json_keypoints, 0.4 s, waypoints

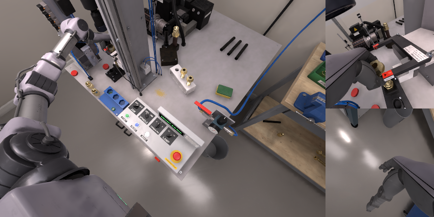R 7 -414 589, -67 -19 -71, 73 -5 -68, 96, tips 15 -12 123, 26 106 124, 5 106 125, -16 106 122, -40 102 103. L 482 653 1021, 2 -24 -97, -100 0 -3, 19, tips 15 -29 124, 22 -63 125, 5 -62 126, -12 -43 55, -28 -40 51. Base. Head 40 68. Camera 204 36 1635, 29 24 -93, 64 -77 0
{"right": {"points": [88.0, -390.5, 674.6, -35.3, -410.7, 628.0, 50.0, -416.8, 549.6], "thumb": [15.0, -12.1, 123.0], "index": [25.9, 105.5, 124.4], "middle": [5.0, 106.4, 125.3], "ring": [-16.1, 106.3, 121.7], "little": [-39.7, 102.1, 103.1]}, "left": {"points": [479.2, 681.0, 1137.8, 462.7, 652.7, 1020.7, 501.6, 652.6, 1021.7], "thumb": [15.4, -28.5, 124.1], "index": [21.9, -62.8, 125.3], "middle": [5.0, -62.1, 125.7], "ring": [-11.8, -43.2, 55.5], "little": [-27.7, -40.0, 51.3]}, "base": [0.0, 0.0, 0.000], "head": [0.693, 1.190]}

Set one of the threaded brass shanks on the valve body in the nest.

{"right": {"points": [88.0, -390.2, 674.5, -35.2, -410.5, 628.0, 50.0, -416.5, 549.5], "thumb": [15.0, -12.0, 123.1], "index": [25.9, 105.4, 124.4], "middle": [5.0, 106.3, 125.3], "ring": [-16.1, 106.2, 121.8], "little": [-39.7, 102.0, 103.2]}, "left": {"points": [479.1, 687.0, 1141.6, 454.5, 658.6, 1024.4, 509.4, 658.6, 1025.7], "thumb": [15.3, -20.2, 124.0], "index": [23.0, -73.1, 125.4], "middle": [5.0, -73.3, 124.8], "ring": [-11.8, -42.2, 59.5], "little": [-27.7, -38.5, 55.3]}, "head": [0.690, 1.189]}
